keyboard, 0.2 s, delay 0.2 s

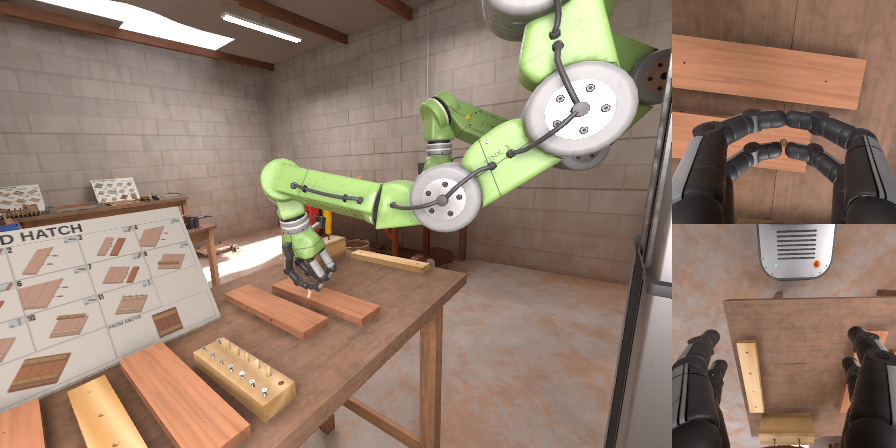R 255 158 773, 0 100 0, -66 0 -76, 126, tips 18 -74 147, 18 74 147, -18 74 147, -18 -74 147. L -65 282 657, 17 96 23, 81 0 -58, 0, tips 18 8 130, 18 -6 130, -18 -9 131, -18 9 131. Base. Camera 364, -1 21 98, 100 6 0

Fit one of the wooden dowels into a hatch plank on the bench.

L> d6 f1 w47 k3 e2 j3
